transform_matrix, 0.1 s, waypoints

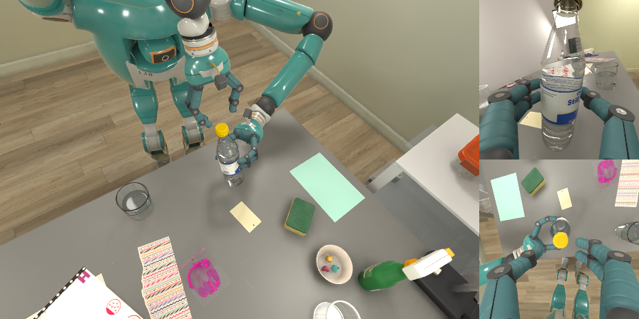R 541 108 286, 18 18 -97, 20 -97 -14, 49, tips 0 -34 146, 12 33 147, -12 33 147. L 570 139 124, 72 -70 1, -68 -70 -25, 52, tips 0 37 145, 12 -31 146, -12 -32 146. Camera 910 -1 690, -49 24 -84, 31 95 9
right matrix: 0.962 0.204 0.183 0.541 0.171 -0.969 0.180 0.108 0.214 -0.142 -0.966 0.286; gripper: 0.049; thumb: 0.000 -0.034 0.146; index: 0.012 0.033 0.147; middle: -0.012 0.033 0.147
left matrix: -0.178 -0.675 0.716 0.570 -0.171 -0.695 -0.698 0.139 0.969 -0.247 0.009 0.124; gripper: 0.052; thumb: 0.000 0.037 0.145; index: 0.012 -0.031 0.146; middle: -0.012 -0.032 0.146

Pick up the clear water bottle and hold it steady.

right matrix: 0.963 0.209 0.173 0.541 0.180 -0.969 0.171 0.108 0.203 -0.134 -0.970 0.284; gripper: 0.050
left matrix: -0.173 -0.675 0.717 0.569 -0.171 -0.696 -0.697 0.140 0.970 -0.243 0.006 0.125; gripper: 0.037; thumb: 0.000 0.019 0.142; index: 0.012 -0.018 0.144; middle: -0.012 -0.018 0.144
